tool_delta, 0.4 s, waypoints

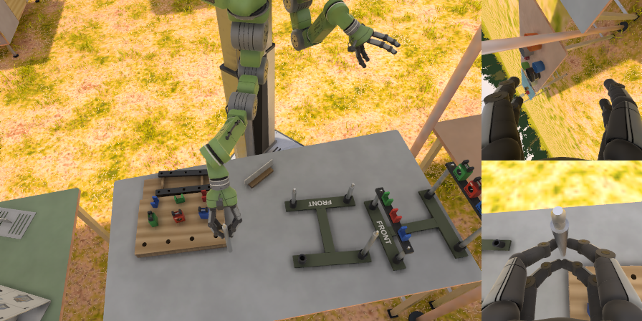R -125 950 404, 5 78 -62, -100 -1 -10, 9, tips 18 -12 146, 18 13 145, -18 5 143, -18 -5 143. L 478 856 1081, 72 63 -28, -48 75 45, 126, tips 18 74 147, 18 -74 147, -18 -74 147, -18 74 147. Base. Camera 1139, -7 81 58, 100 9 0

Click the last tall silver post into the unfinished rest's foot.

R524356527512500487491t500522489i500470484m500479487r500521488 L500500500 B500500500
